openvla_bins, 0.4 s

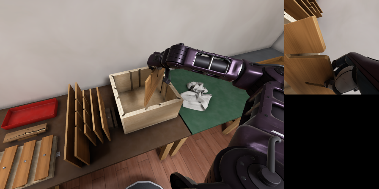R 69 -129 594, 25 11 96, -88 -39 28, 3, tips 13 31 104, 23 46 104, 4 47 105, -8 34 51, -17 32 46. Base. Head -24 49. Camera 745, 0 -66 -76

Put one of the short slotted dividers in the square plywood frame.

132 127 129 128 131 130 0 128 128 128 128 128 128 128 128 128 128 128 128 128 128 128 128 128 128 128 128
